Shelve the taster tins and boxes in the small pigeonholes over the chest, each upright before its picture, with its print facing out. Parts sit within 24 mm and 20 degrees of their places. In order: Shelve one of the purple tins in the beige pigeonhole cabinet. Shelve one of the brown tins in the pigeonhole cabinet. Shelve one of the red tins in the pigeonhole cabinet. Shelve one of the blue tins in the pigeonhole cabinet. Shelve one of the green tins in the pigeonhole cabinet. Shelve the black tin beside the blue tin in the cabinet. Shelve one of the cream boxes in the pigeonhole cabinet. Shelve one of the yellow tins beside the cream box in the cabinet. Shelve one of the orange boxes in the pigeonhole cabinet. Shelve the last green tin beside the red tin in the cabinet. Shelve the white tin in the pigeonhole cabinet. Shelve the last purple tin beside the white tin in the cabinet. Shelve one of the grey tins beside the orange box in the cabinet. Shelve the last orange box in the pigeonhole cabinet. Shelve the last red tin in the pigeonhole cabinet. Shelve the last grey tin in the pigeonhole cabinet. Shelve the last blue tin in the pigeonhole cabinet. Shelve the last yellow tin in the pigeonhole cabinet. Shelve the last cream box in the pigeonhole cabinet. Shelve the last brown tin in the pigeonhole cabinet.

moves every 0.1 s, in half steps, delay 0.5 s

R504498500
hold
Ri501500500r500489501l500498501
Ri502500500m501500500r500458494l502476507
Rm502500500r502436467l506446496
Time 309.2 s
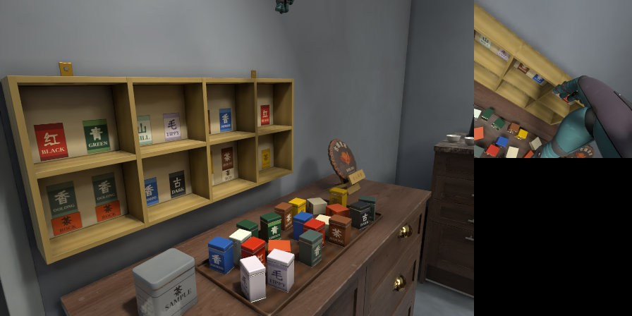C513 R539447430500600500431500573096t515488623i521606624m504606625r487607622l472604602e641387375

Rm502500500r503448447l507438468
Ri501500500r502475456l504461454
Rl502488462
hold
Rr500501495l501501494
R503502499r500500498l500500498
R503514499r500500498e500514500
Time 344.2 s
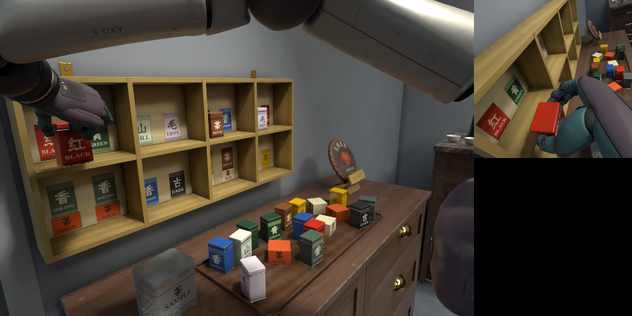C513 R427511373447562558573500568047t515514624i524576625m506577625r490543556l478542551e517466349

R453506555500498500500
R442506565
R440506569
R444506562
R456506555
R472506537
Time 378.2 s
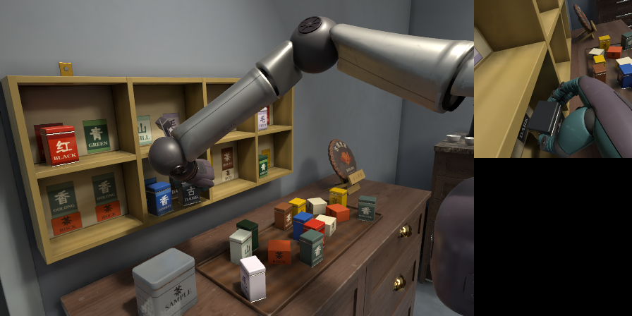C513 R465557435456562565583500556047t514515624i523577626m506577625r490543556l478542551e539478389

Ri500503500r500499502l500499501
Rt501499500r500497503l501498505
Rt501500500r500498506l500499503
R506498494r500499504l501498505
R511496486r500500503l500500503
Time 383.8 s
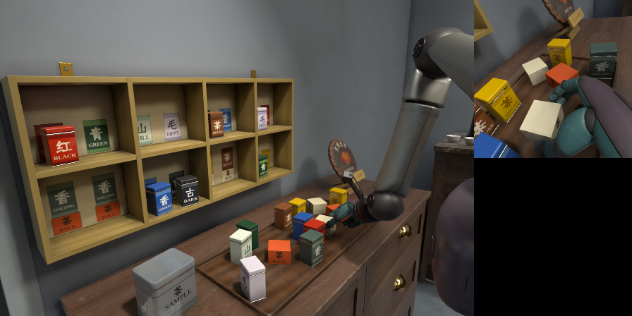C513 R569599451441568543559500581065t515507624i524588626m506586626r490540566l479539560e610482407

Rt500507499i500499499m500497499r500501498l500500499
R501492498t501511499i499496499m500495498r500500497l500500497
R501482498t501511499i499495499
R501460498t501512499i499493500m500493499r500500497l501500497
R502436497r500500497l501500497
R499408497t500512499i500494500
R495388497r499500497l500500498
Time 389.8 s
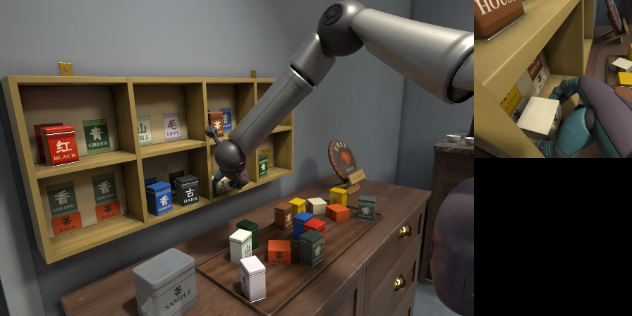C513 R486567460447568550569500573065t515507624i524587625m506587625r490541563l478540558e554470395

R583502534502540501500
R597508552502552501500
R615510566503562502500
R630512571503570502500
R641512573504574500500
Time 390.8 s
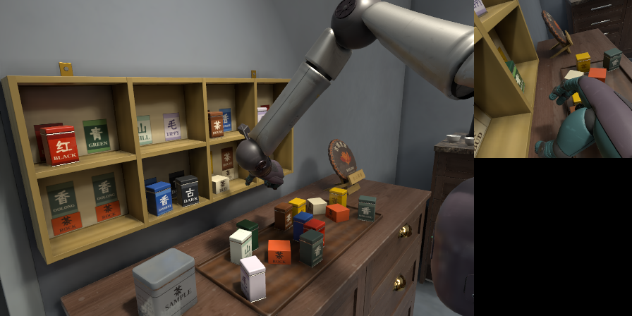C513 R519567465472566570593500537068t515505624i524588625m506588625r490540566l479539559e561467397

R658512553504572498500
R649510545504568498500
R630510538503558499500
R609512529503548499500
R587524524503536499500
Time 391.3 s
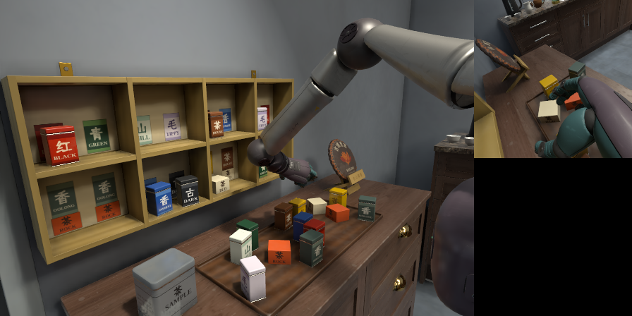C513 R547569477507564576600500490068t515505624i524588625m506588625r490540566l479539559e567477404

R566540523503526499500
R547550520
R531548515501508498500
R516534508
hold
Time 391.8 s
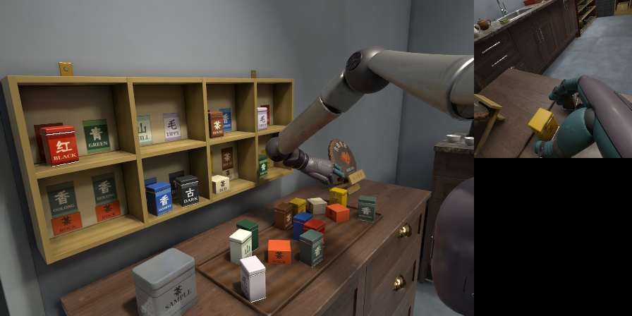C513 R578572487542562566584500446068t515505624i524588625m506588625r490540566l479539559e573489409

hold
R501502498
hold
hold
R503504502
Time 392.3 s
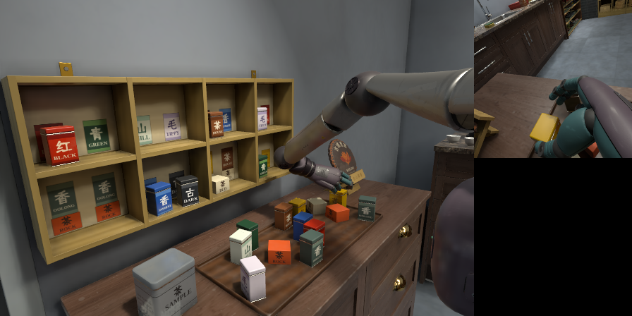C513 R587581490549562562579500438068t515505624i524588625m506588625r490540566l479539559e574502411

R506510506
R510524511
R512534515
R513544513
R510544511t500507500i500494500m500494500
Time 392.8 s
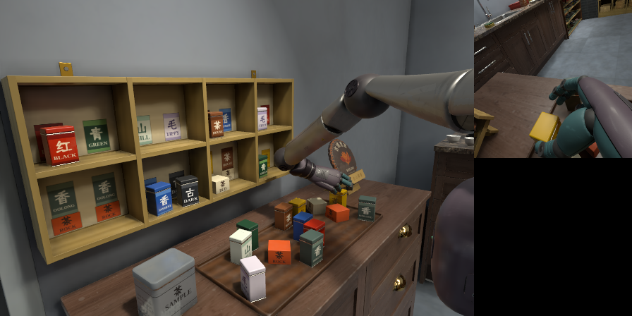C513 R587582490549561562579500439068t515505624i524588625m506588625r490540566l479539559e574503411

R507538507t500513500i500488500m500488500
R503530502i500488500m500488500
R503518499t500502500i500499500m500499500
Rt501505499i499499499m500500499r500501499l500500499
Rt501512499i499496500m500497499r500500497l500500497
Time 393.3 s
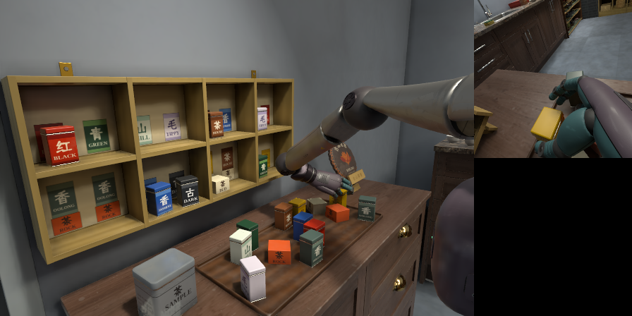C513 R588586493549562562579500438068t515505624i524588625m506588625r490540566l479539559e574510411

Rt501515498i499493499m500494498
Rm500494499r500500497
Rt500515498i499490499m500491499r500500497l501501498
Rl501501498
Rr500500497l501501498
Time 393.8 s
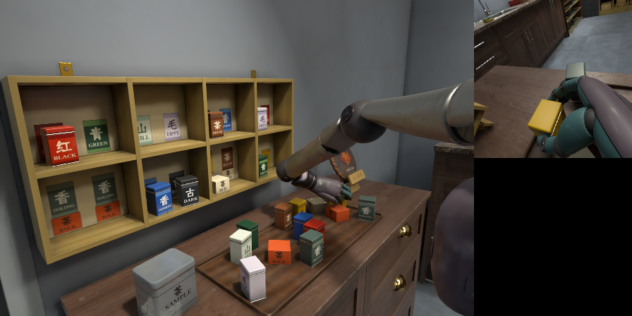C513 R589592494549562562579500439050t515515624i524580625m506580625r490540565l479540559e572517410

R499498497i500491499r500501497l500500498
hold
Rr500501497l500500498
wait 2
R500486496r500501499l500501499
R500472496
R500444496
R499420494500498500500t502516497r499501499
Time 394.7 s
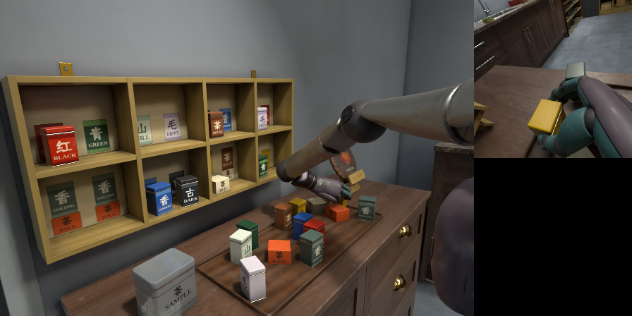C513 R589592494548562562579500439047t515516624i524579625m507578625r490541558l479541553e572517410

R491408485500492500500
R479408470500484500500
R464418449500474500500
R446422428500464500500
R427424409500452500500
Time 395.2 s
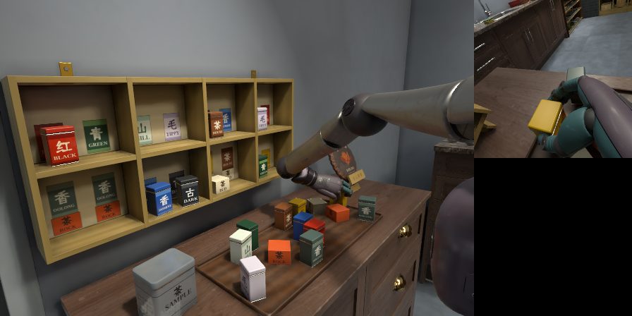C513 R589588494548561562579500439047t514516624i524579625m507578625r490542557l478542551e573513410

R410420396500442500500
R393420389500434500500
R380422391500430500500
R369428393498430499500
R362434401498428499500
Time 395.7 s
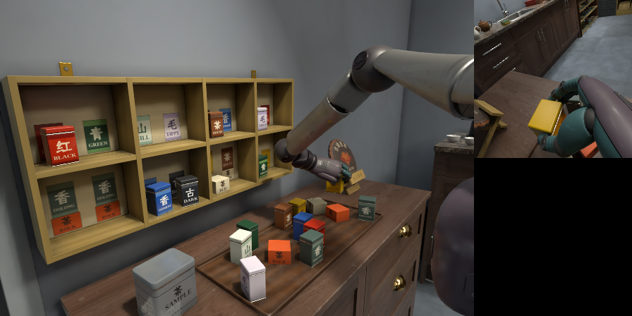C513 R582571486538561569587500451047t515516624i524579625m507578625r490542556l478542551e577489410

R355442411498428499500e481428443
R350448419500428500500e482442450
R344456429500428500500e481458459
R339462436499430502500
R340470446499432502500
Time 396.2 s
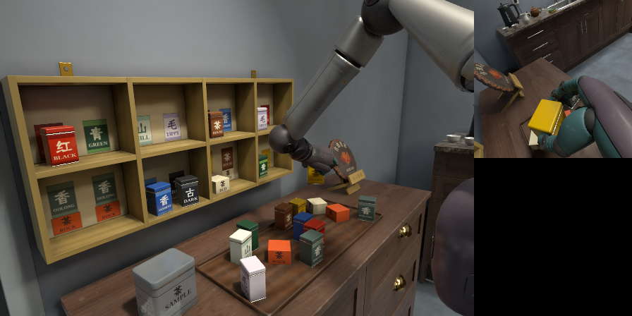C513 R562557469508561579599500490047t515516624i524579625m507578625r489542556l478542551e576461398

R349476454500438500500
R368484466500446500500
R391488474500456500500
R421492483500468500500
R446494487502478501500
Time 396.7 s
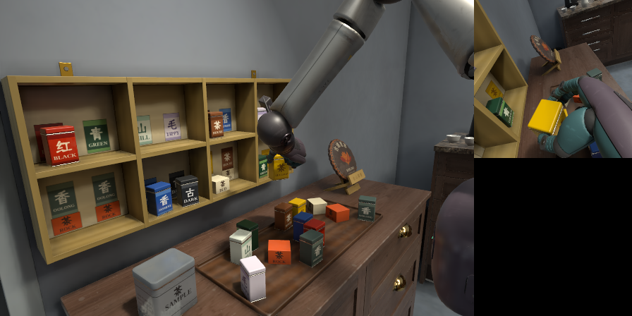C513 R527547452467562572591500542047t515516624i524579625m507578625r489542556l478542551e572449388

R471496493
Rt503516498m499492498r500501500
hold
hold
hold
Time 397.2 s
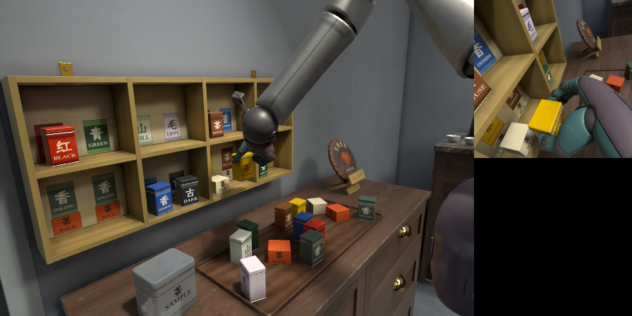C513 R502544445446562557573500569047t515516624i524579625m507578625r489542556l478542551e567448386

hold
hold
R504500500
hold
Rt500516497m500493498l500500499
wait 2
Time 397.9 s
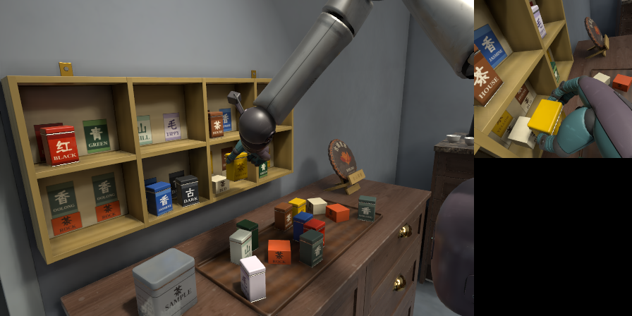C513 R499544445444561556570500571047t516516624i524579625m506578625r490543556l478542551e566448386

R496500507
R485500516
R469504535500498500500
R453506548
R442510558e476544527
R440508561500498500500
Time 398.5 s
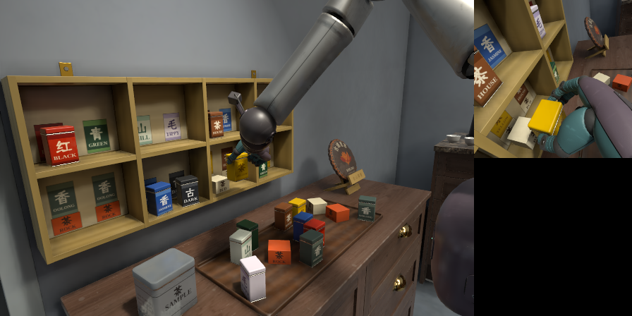C513 R500544445444561556570500571047t515516624i524579625m506578625r490543556l478542551e567448386

R446508556
R455506545
R470508528
R485508516t501512499i499494500m500494499
R496508507t500504500i500498500m500498500
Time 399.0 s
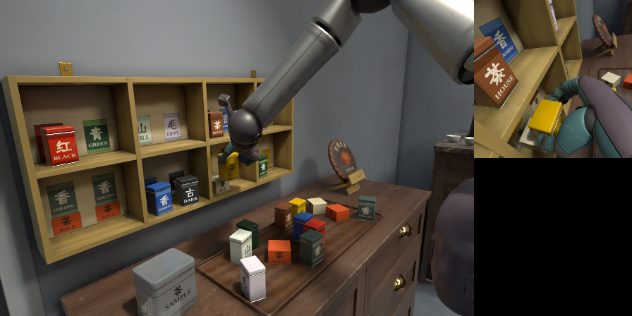C513 R492546453444562555570500572047t515516624i524579625m506578625r490543556l478542551e563453388

R501508503t500499500i500501500m500501500
Rt500497500i500503500m500503500
Rt500496500i500505500m500504500
hold
Rt500497500i500501500r500499502l500499501
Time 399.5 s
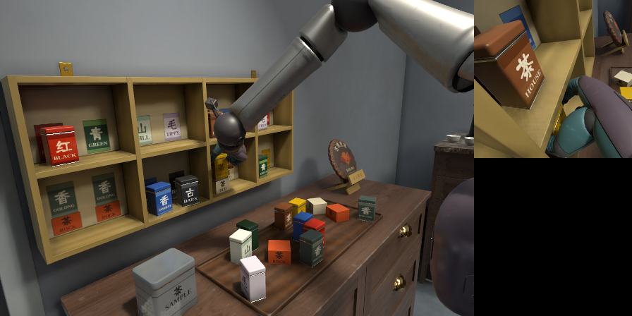C513 R484548460443562555569500572048t515516624i524579626m506578625r490543556l478542551e559460392

Rr500500504l501498505
Rr500499505l501499504
R506498494r500499503l501498504
R514498485r500497504l501499504
R530494472r500498504l500499504
R551490454l500501503
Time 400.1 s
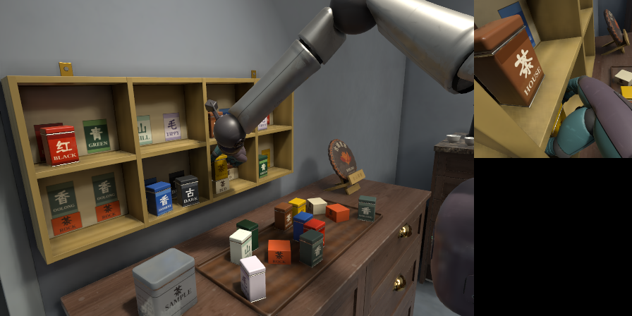C513 R484549461443561555569500572057t515511624i524584626m506582625r490543556l478541551e559461392

R568486448500496500500r500500502l500500502
R582484457498492499500r500500502
R591484480497484498500t500495500i500505500m500506500
R604486507496474495500e593450488
R622492528494464494500t500496500e615454490
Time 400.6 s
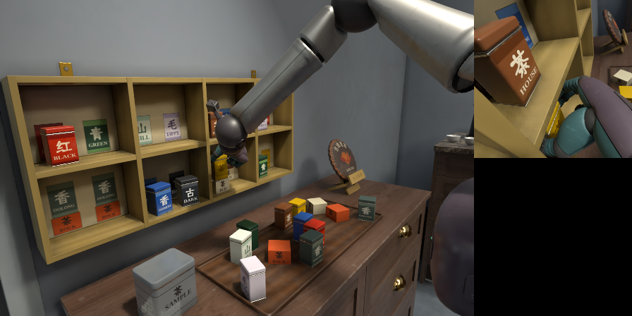C513 R485549459443561555569500572058t515510624i524583626m506583625r490540563l479539558e559460392

R645498544494456491500m500501500e639462493
R662508551493450489500e660478495
R674518554492446486500e683502502
R678532551492442486500e704536506
R679542554495442485500e725572508
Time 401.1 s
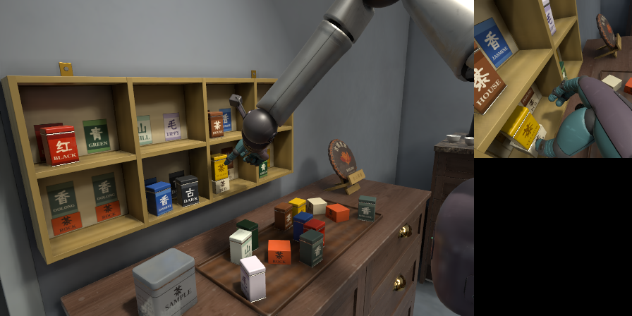C513 R500546452440562550564500577065t515507625i524587626m506587625r490540566l478539560e570450388

R676554555497444486500
R673562555499446487500
R671570556500446488500
R669576555501448487500
R664584552503450488500
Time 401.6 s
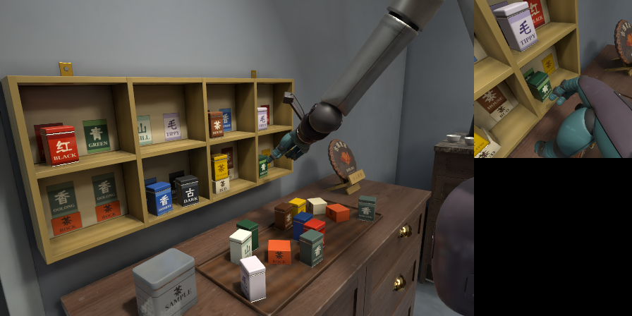C513 R530548461432569525535500594067t515505624i524588626m506588625r490540566l478539560e602446388

R653588547503454488500
R634590540504458490500
R610582532503464492500
R579580521502472494500
R546582510500480496500
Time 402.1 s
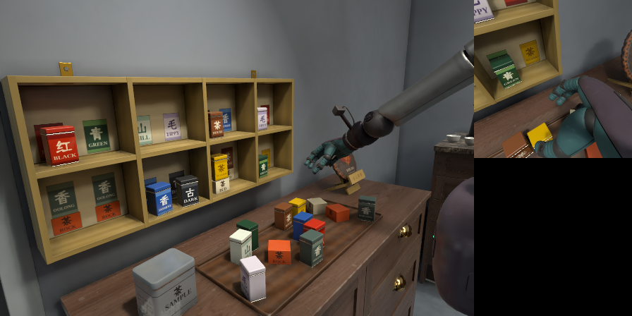C513 R563561471435576498498501600067t515505624i524588626m506588625r490540566l478539560e645475387

R518578502
R500564496501494498500
R495542497
R493522496
R497508498
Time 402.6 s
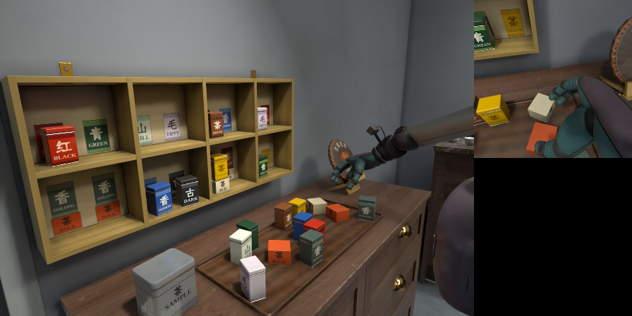C513 R589578479443580482471500596067t515505624i524588626m506588625r490540566l478539560e656507384

hold
hold
hold
hold
R498496496
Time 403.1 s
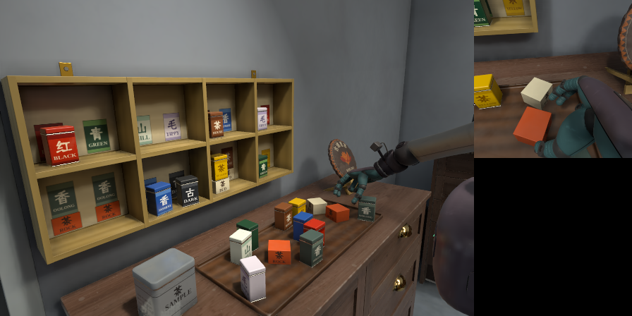C513 R591590479445581479465500594067t515505624i524588626m506588625r490540566l478539560e653516386

hold
R497496498
hold
R498498499
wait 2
R496504495
R490512494
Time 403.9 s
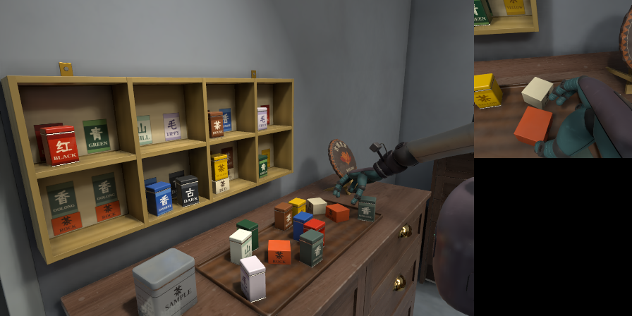C513 R591590479445581480465500594067t515505624i524588626m506588625r490540566l478539560e653516386

R484526492
R479536492
R480542490
R484544492t500505500i500495500m500495500
R490538494i500491500
R493530496i500496500m500495500
R496518495t500504500i500495500m500495500
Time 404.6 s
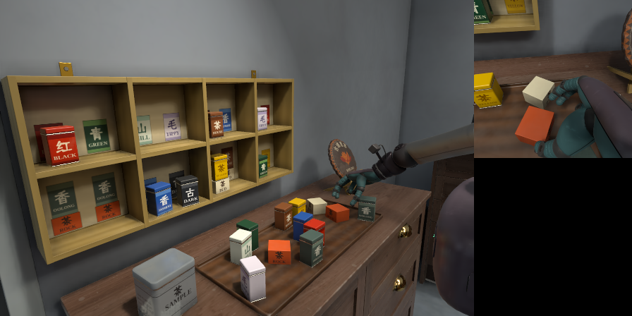C513 R590591479445581480466500594067t515505624i524588626m506588625r490540566l478539560e653517386

R498510496t500504500
Rt500499500m500497500
Rt500504500i499499500m500499500r500500499
Rt500508499i499497499m500497499r500500497l501501498
Rt500513499i499496499m500496499
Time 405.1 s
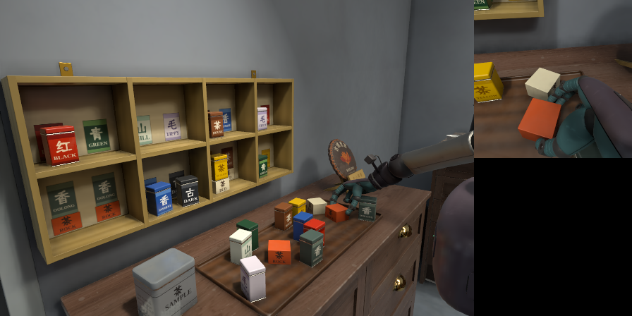C513 R587599478445581480465500594058t515509624i524581626m506583625r490540566l478539560e651522387

R499492497i500495499m500495499r500500497l501501497
R501482498t500512499i500493500m500493499r500500497
R500458500l501500498
R500430500r500500497l500500498
R497404498l500500498e519438493
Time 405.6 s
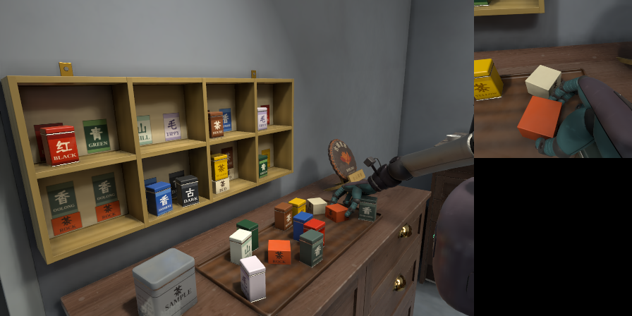C513 R586601478445581480465500594056t515510625i524580626m506581625r490540566l478539560e650523387

R494386494
R484388485500502500500r500501497l500501498
R467406474500504500500
R443430459500510500500
R418446443500514500500r500501498l500501498
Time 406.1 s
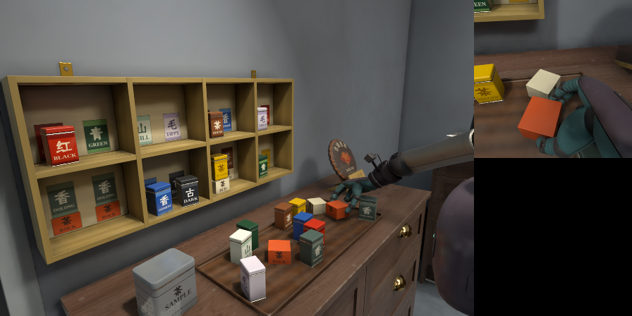C513 R587598478445581480466500594053t515512624i524580626m507580625r490540561l479540556e652519387

R392452427499518502500
R370454413499522502500
R355456403499524502500r500502499
R350456397500526500500
R349460395500528500500
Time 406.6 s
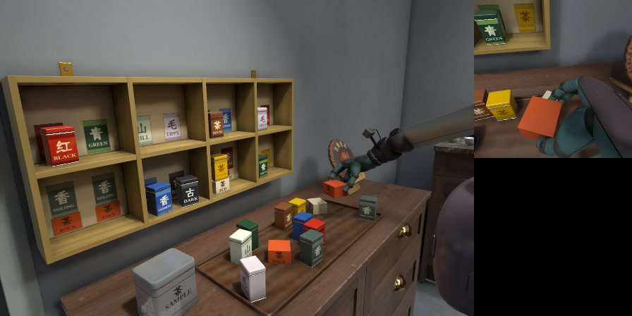C513 R582577475445581481468500595053t515512624i524579626m507580625r490541558l478541553e655503385

R349460395500528500500
R350464397500528500500
R350466397501528498500
R350468397501528498500
R348472396501528498500
